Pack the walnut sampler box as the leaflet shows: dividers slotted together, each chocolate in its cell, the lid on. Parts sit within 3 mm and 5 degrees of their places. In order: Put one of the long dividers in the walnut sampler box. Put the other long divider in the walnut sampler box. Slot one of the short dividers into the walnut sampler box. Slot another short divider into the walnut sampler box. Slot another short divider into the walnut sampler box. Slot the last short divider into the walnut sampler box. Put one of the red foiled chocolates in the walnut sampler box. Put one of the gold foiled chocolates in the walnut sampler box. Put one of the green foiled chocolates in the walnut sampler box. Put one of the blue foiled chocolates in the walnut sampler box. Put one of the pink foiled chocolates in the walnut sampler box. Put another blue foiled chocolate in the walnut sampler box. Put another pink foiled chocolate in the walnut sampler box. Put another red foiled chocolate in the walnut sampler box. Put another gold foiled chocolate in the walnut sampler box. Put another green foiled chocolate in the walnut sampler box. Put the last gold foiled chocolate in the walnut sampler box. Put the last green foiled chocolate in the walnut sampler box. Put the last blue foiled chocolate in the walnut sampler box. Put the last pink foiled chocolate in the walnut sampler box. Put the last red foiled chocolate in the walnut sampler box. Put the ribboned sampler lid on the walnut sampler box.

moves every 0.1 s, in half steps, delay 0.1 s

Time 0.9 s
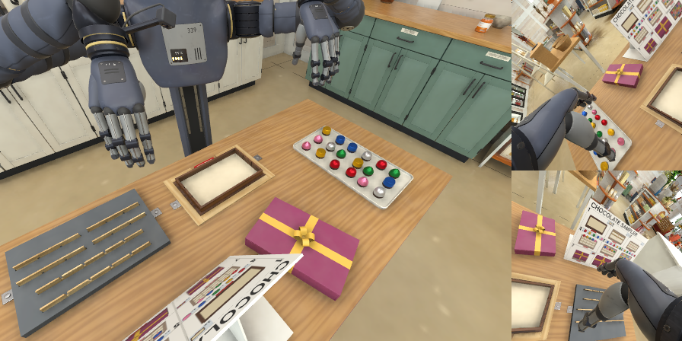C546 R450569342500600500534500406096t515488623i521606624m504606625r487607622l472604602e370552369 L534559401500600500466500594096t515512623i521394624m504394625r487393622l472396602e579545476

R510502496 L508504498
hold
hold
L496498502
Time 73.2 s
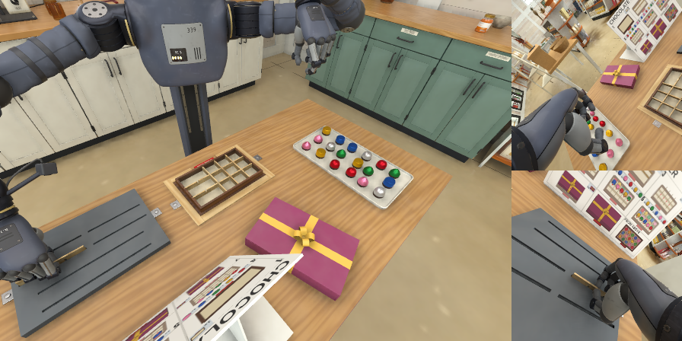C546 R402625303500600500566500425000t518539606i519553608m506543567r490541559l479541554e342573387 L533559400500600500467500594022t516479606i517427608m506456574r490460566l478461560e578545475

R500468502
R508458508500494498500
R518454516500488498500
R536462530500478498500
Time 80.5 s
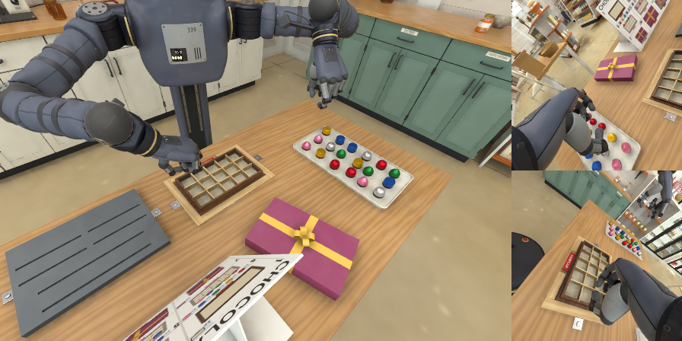C546 R460606357501600502586498551001t517535607i518558608m507543573r490541564l478541557e372574373 L546581395500600501481499598022t516479606i517427608m506456574r490460566l478461560e579554486

R414442479500534500500r500500501 L552584482498516500500
R410454477500536502500r500499501l500499501 L552586480498516500500
R406462477500538502500 L552586480500516500500
R406462475500538502500r500499501 L550584480500516500500
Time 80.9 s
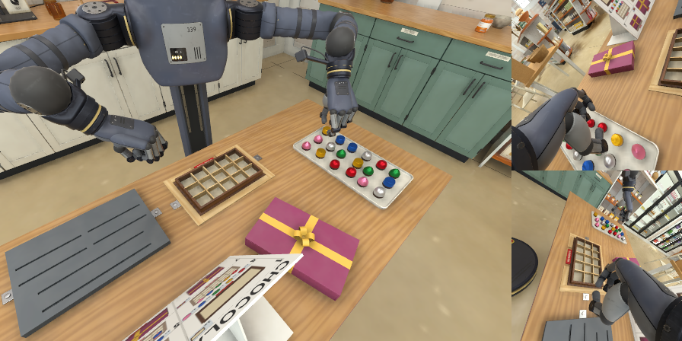C546 R441594352501600501596498527000t517535607i518558608m507543574r490541565l478540559e354568378 L557599391500600500493500600023t516479606i517427608m506456574r490460566l478461560e579558491

R408462477500538502500l501499501 L548582482498516500500
R408462477500538502500 L544576484498514500500
R410464477500536502500e436474549 L534558488498510498500
R416466479500534502500 L522538492498506498500e500504492
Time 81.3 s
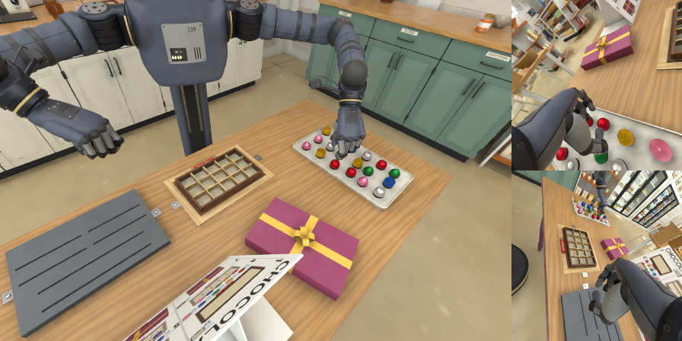C546 R421586347501600500600499499000t517535607i518558608m507543574r490540566l479539560e339563388 L567616387500600500504500600023t516479606i517427608m506456574r490460566l478461560e579562490

R434472485500526502500 L510518496
R454482488498518502500 L504504498500500500500
R476492492
R494496498500502500500
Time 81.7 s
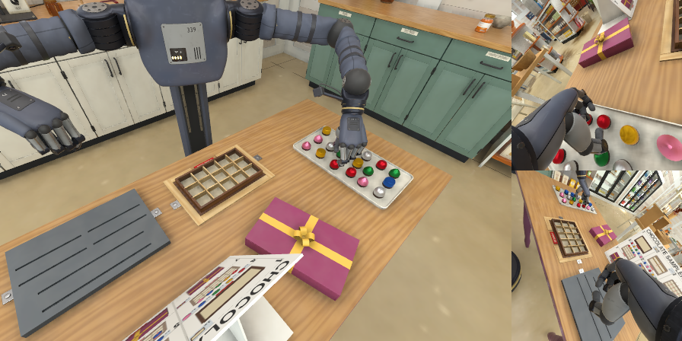C546 R408581344500600500598500481000t517535607i518558608m507543574r490540566l479539560e330559396 L569620386500600500506500600023t516479606i517427608m506456574r490460566l478461560e579563489

hold
hold
R500500500
hold
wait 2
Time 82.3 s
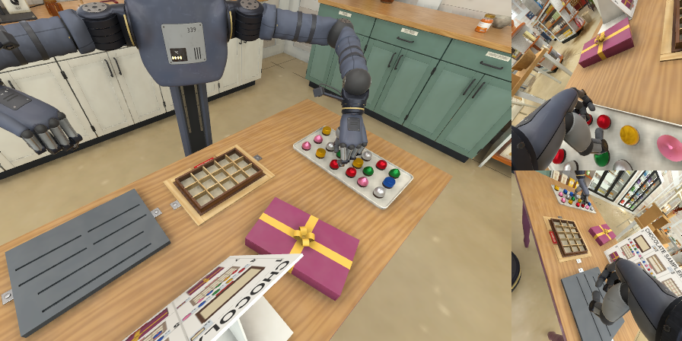C546 R408581344500600500598500481000t517535607i518558608m507543574r490540566l479539560e330559396 L569619386500600500506500600023t516479606i517427608m506456574r490460566l478461560e579563489

L500512498
L500524496t501496500i501504500
L500530498i501505500
L500526498t501496500i501505500
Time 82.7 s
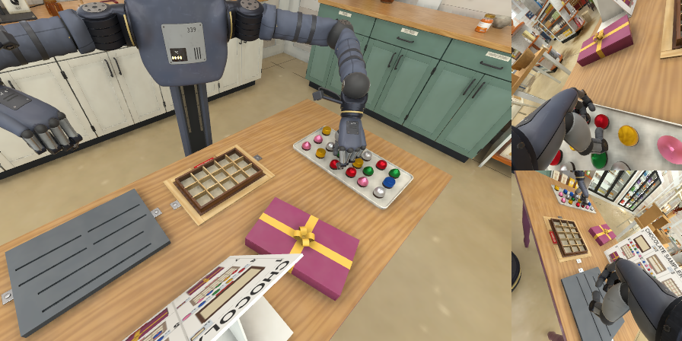C546 R408581344500600500598500481000t517535607i518558608m507543574r490540566l479539560e330559396 L569623386500600500506500600020t517478606i517429608m506456574r490460566l478461560e579564488

L500516500t500497500i500505500
Li500505500
Lt500498500i500505500
Lt500501500i500501500
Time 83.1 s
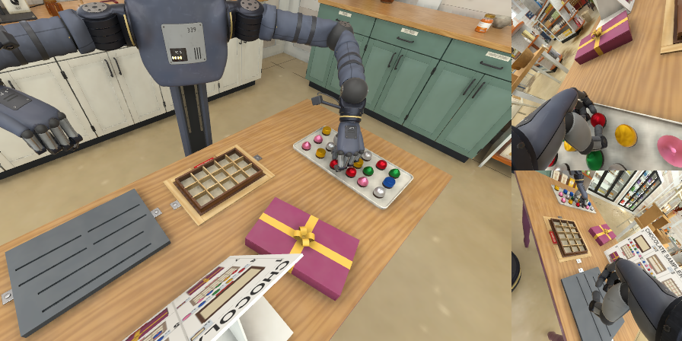C546 R408581344500600500598500481000t517535607i518558608m507543574r490540566l479539560e330559396 L569626386500600500506500600014t517474606i517435608m506456574r490460566l478461560e579565488

Lt500499500i500502499m500500499r500500499l500500499
Lt500498499m500500497r500500497l501500497
Lt500497499i500504498
Lt500497499m500500497r500500497l501499497
L500498500i501504498m500500497r500500497l500500497
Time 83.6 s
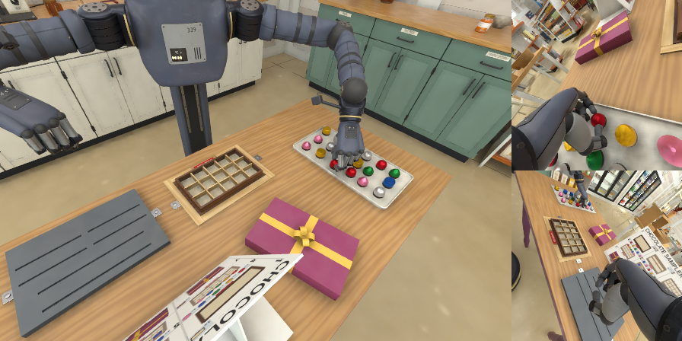C546 R408581344500600500598500481000t517535607i518558608m507543574r490540566l479539560e330559396 L569626386500600500506500600013t517473606i517435608m506456571r490460564l479461557e579565488

L500484500m500500497r500500497l500500498
L498468500m500500497r500499498l500499498
L494456498
L484450498
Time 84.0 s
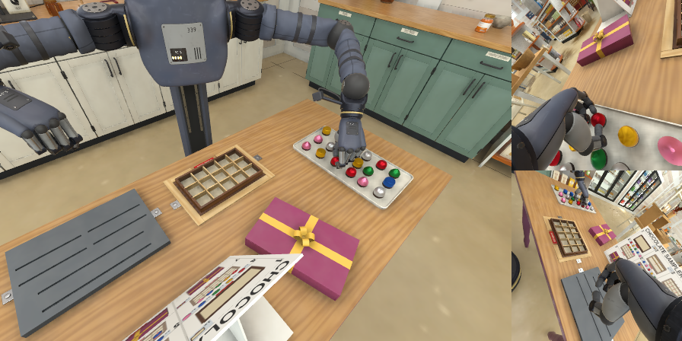C546 R408581344500600500598500481000t517535607i518558608m507543574r490540566l479539560e330559396 L569621386500600500506500600012t517473607i518435608m506456568r490460560l479460554e579564488

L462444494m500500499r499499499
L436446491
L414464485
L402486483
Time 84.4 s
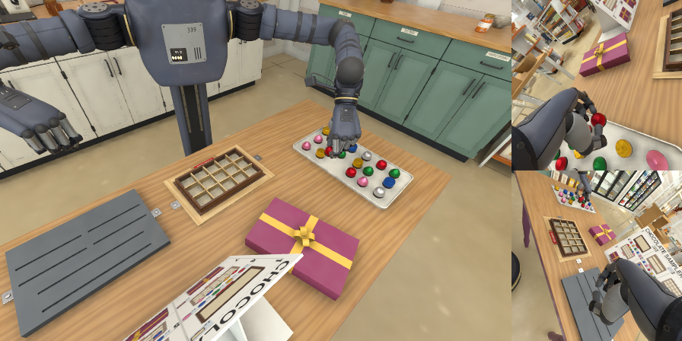C546 R408581344500600500598500481000t517535607i518558608m507543574r490540566l479539560e330559396 L559610384500600500506500600012t517473607i518435608m506456567r490459560l479459554e579562487

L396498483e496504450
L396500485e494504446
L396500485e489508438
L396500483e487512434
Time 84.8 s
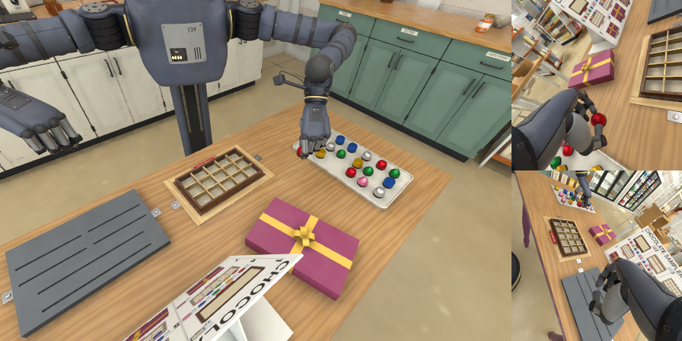C546 R408581344500600500598500481000t517535607i518558608m507543574r490540566l479539560e330559396 L537610381500600500506500600012t517473607i518435608m506456567r490459559l479459554e578563477

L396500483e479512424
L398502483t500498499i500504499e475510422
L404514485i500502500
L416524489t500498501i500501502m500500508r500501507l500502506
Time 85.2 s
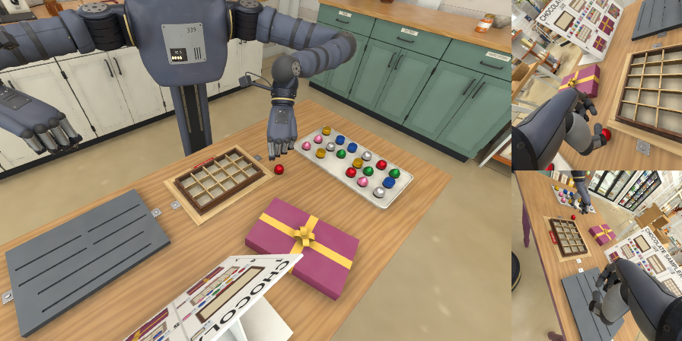C546 R408581344500600500598500481000t517535607i518558608m507543574r490540566l479539560e330559396 L515610377500600500506500600008t517471605i518439606m506456566r490459559l479459554e574565461

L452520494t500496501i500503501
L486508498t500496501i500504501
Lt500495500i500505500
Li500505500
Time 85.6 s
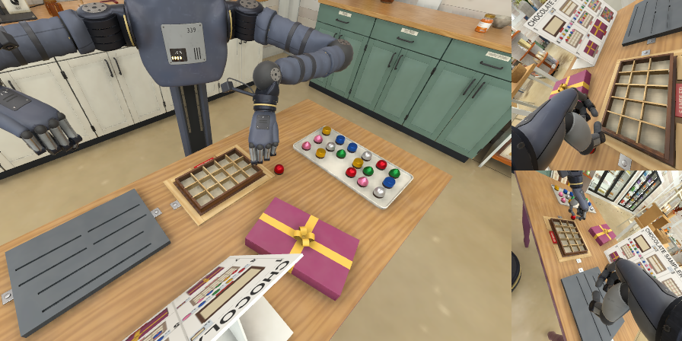C546 R408581344500600500598500481000t517535607i518558608m507543574r490540566l479539560e330559396 L506613376500600500506500600002t517467606i518443608m506456574r490460566l478461560e570569452

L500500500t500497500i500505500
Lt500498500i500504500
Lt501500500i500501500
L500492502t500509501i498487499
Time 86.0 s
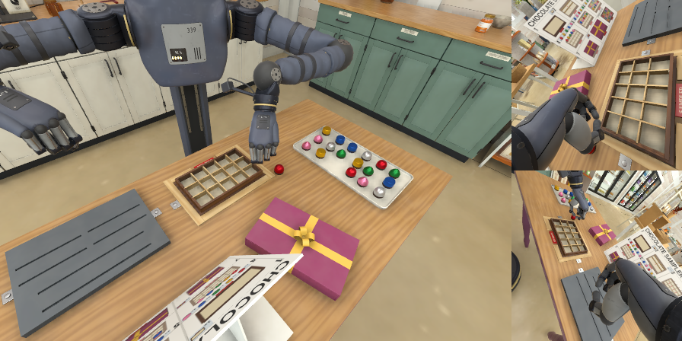C546 R408581344500600500598500481000t517535607i518558608m507543574r490540566l479539560e330559396 L506613376500600500506500600000t517463606i519448608m506456574r490460566l478461560e570569452

L500478502t499514499i498481499
L500458500t499513501i498483500
L500440500t499508501i499491500
L500428500t500504500
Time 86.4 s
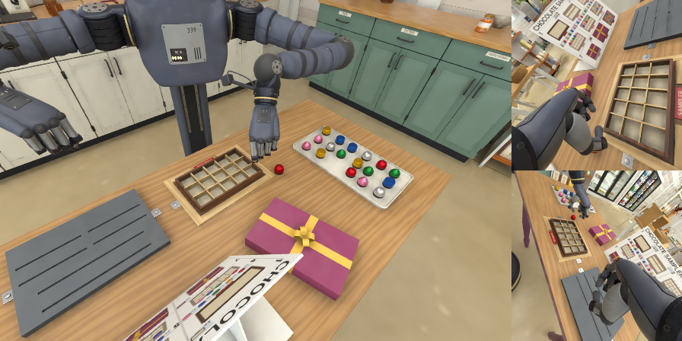C546 R408581344500600500598500481000t517535607i518558608m507543574r490540566l479539560e330559396 L506607376500600500506500600019t517477607i517429608m506456574r490460566l478461560e570567452

L500424500
L500436500
L500454500
L500476500
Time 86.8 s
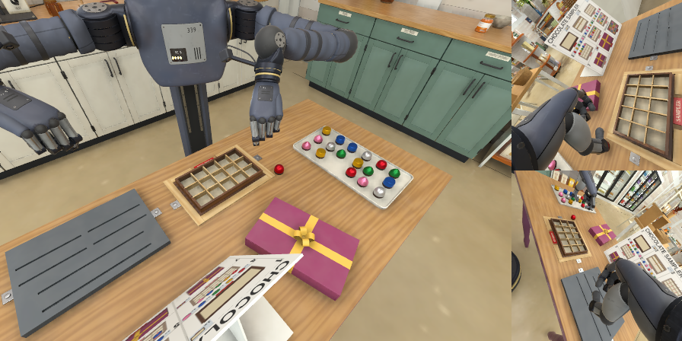C546 R408581344500600500598500481000t517535607i518558608m507543574r490540566l479539560e330559396 L506593376500600500506500600022t517479606i517428608m506456574r490460566l478461560e570560451

L500490500
hold
hold
hold
L508512502
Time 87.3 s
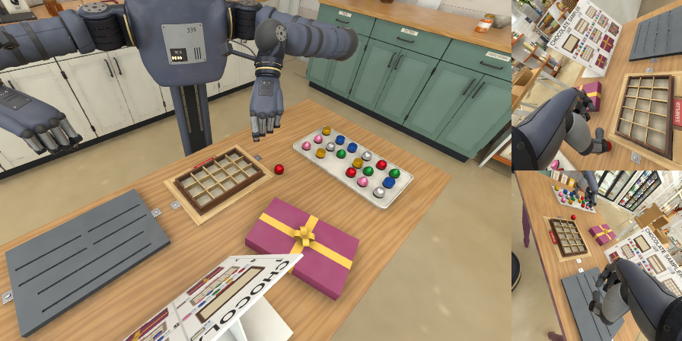C546 R408581344500600500598500481000t517535607i518558608m507543574r490540566l479539560e330559396 L506591376500600500506500600022t517479606i517428608m506456574r490460566l478461560e570559450

L518528504e510506520
L532548508
L542560510
L548572510
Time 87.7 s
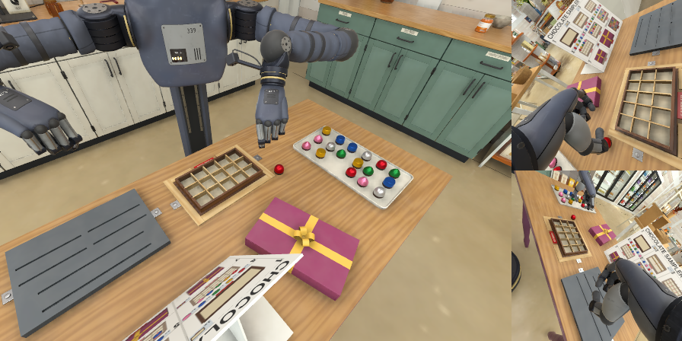C546 R408581344500600500598500481000t517535607i518558608m507543574r490540566l479539560e330559396 L511598377500600500506500600022t517479606i517428608m506456574r490460566l478461560e572561454

L550576510
L548576510
L542570510
L532554508
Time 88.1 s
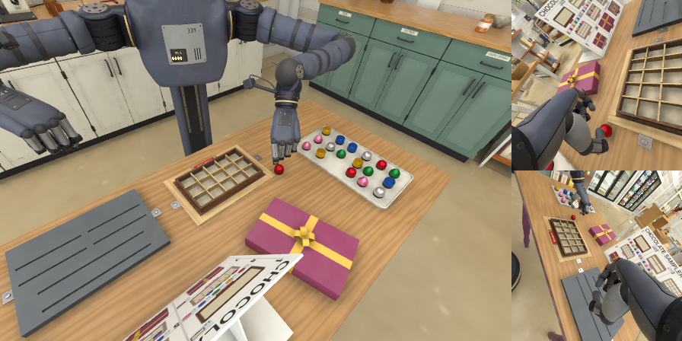C546 R408581344500600500598500481000t517535607i518558608m507543574r490540566l479539560e330559396 L521614379500600500506500600022t517479606i517428608m506456574r490460566l478461560e575567464

L520536504
L510516502
L502506500
L500500500
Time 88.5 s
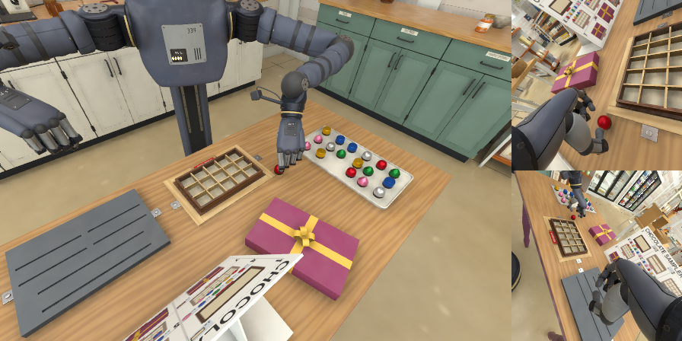C546 R408581344500600500598500481000t517535607i518558608m507543574r490540566l479539560e330559396 L525620380500600500506500600022t517479606i517428608m506456574r490460566l478461560e576570468

hold
hold
L500512500
L500524500t500496500i500504500e498502498
L500530500t500495500i500505500
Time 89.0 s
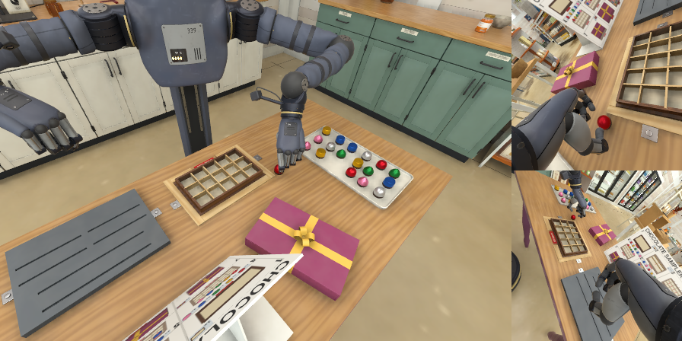C546 R408581344500600500598500481000t517535607i518558608m507543574r490540566l479539560e330559396 L525621379500600500506500600022t517479606i517428608m506456574r490460566l478461560e576570468

L500524500
L500516500t500497500i500505500
Li500505500
Lt501498500i501505500
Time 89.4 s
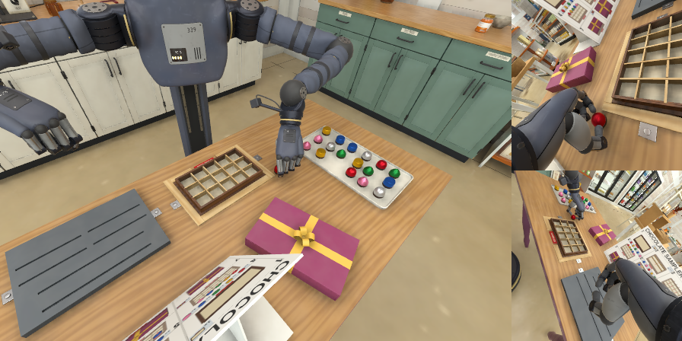C546 R408581344500600500598500481000t517535607i518558608m507543574r490540566l479539560e330559396 L525626379500600500506500600015t517474606i517433608m506456574r490460566l478461560e575571468

Lt500501499i500501499
Lt500498498i500502498m500500497r500500497l501499498
Lt500498499
Lt500497499i500503499m500500497r500500497l501499497
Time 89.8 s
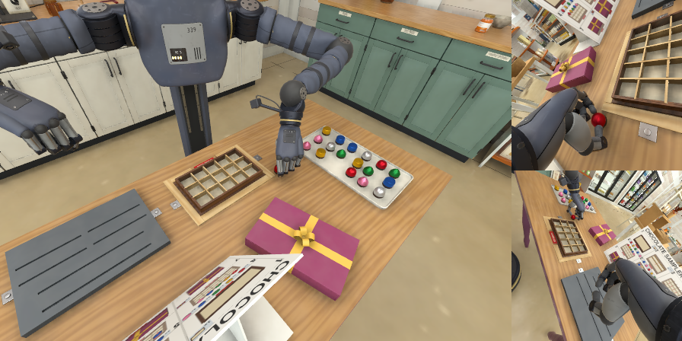C546 R408581344500600500598500481000t517535607i518558608m507543574r490540566l479539560e330559396 L525626379500600500506500600014t517474606i517435607m506456573r490460565l479461559e575571468

Li501504499m500500497r500500497
L500498500m500500497l500500498
L500484500t500498499m500500497r500500497l500500498
L498468500
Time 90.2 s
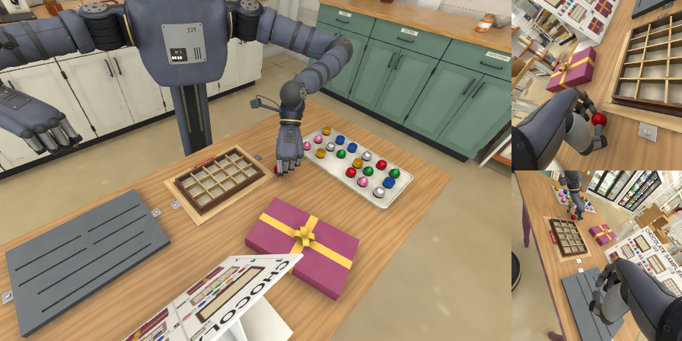C546 R408581344500600500598500481000t517535607i518558608m507543574r490540566l479539560e330559396 L525626379500600500506500600013t517473606i518434608m506456569r490460562l479460556e575571468

L492454500m500500498r500499498l500499498
L484446498
L460440492
L438444487
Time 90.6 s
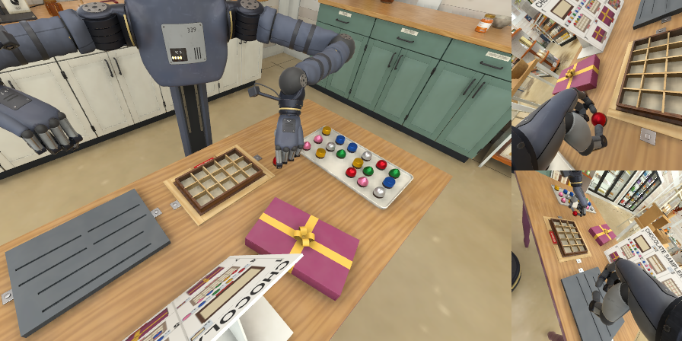C546 R408581344500600500598500481000t517535607i518558608m507543574r490540566l479539560e330559396 L523616379500600500506500600013t517473607i518434608m506456567r490459559l478459554e575569467

L422476485
L418508485e471506432
L438530489e476514450
L466530494
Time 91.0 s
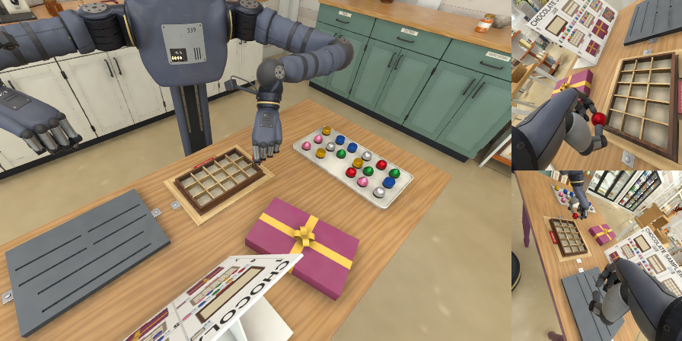C546 R408581344500600500598500481000t517535607i518558608m507543574r490540566l479539560e330559396 L506613376500600500506500600013t517473607i518434608m506456567r490459559l478459554e571568454

L486520498
hold
hold
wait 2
L502510502
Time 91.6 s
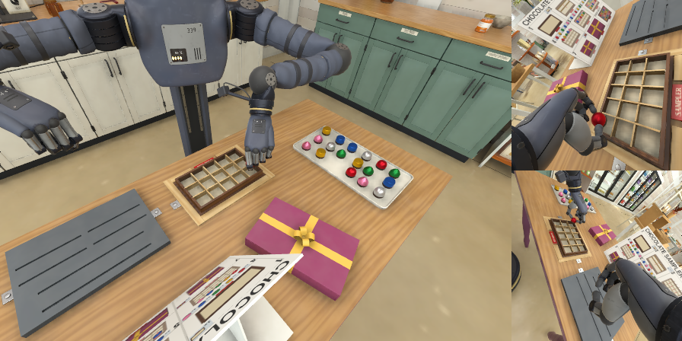C546 R408581344500600500598500481000t517535607i518558608m507543574r490540566l479539560e330559396 L504616375500600500506500600013t517473607i518434608m506456567r490459559l478459554e569571451

L502520502
L502526502
L502526500498500500500
L500524500
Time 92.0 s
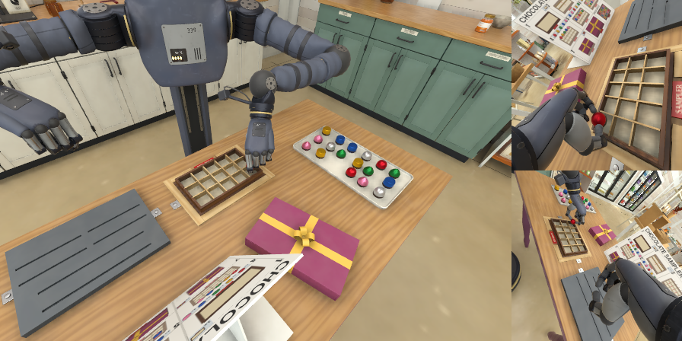C546 R408581344500600500598500481000t517535607i518558608m507543574r490540566l479539560e330559396 L504620375500600500506500600013t517473607i518434608m506456567r490459559l478459554e569573451

L500520500i500503499
L500512502t500499500i500501500
Lt500501500i500499500
L500500500t500503500i500498500
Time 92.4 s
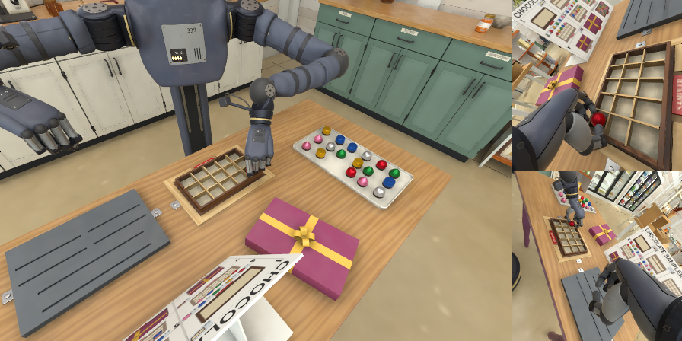C546 R408581344500600500598500481000t517535607i518558608m507543574r490540566l479539560e330559396 L504624375500600499506501600013t517473607i517434608m506456567r490459559l478459554e568575452

Lt500504501i500496500
Lt499503500i499495500m500500503r500500502l500500502
Lm500500505r500500503
Lm500500506r500500504
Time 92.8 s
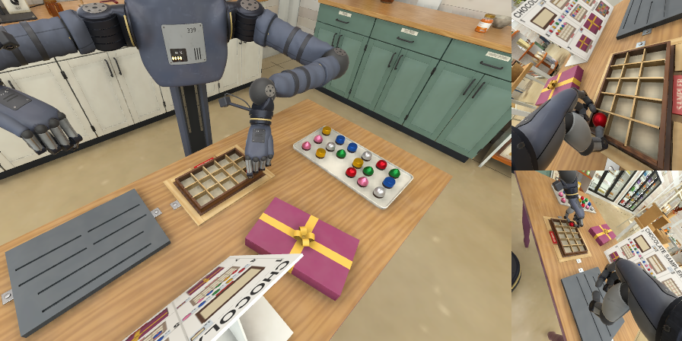C546 R408581344500600500598500481000t517535607i518558608m507543574r490540566l479539560e330559396 L504624375500600499506501600019t517477607i517430608m506456567r490459560l478459554e568575452

Ll500500502
Lr500500502
Lm500500501r500500502l500500502
Lm500500501
hold
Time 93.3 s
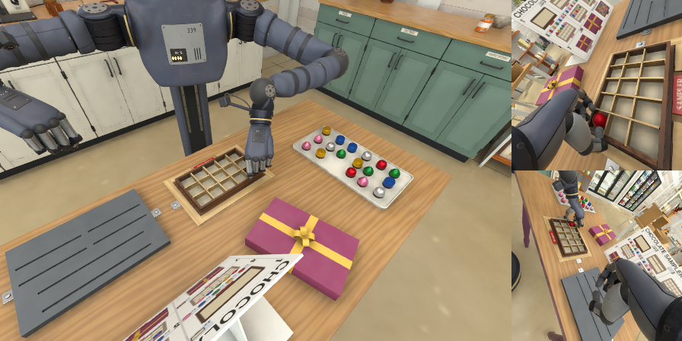C546 R408581344500600500598500481000t517535607i518558608m507543574r490540566l479539560e330559396 L504624375500600499506501600020t516477607i517428608m506456574r490459565l478459558e568575452

L500498500r500501501l501501501
L500488500
L502476500t500502500i500499500
L506466502l500501501
L514462508t500501500
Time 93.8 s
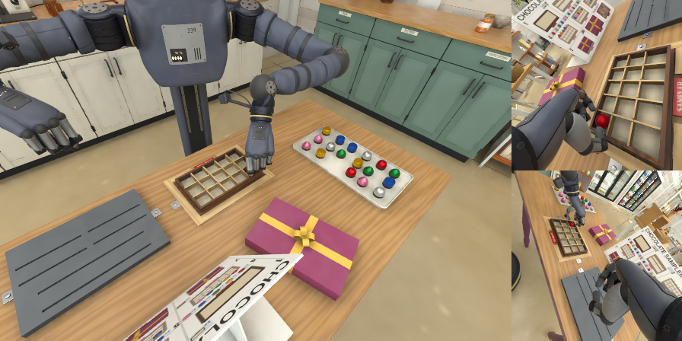C546 R408581344500600500598500481000t517535607i518558608m507543574r490540566l479539560e330559396 L504621375500600499506501600021t516478607i517428608m506456574r490460566l479460559e569574452

L538458516500498500500
L564458527502496500500l501500500
L586472537502496500500e535468580
L600488541500496500500e533472596
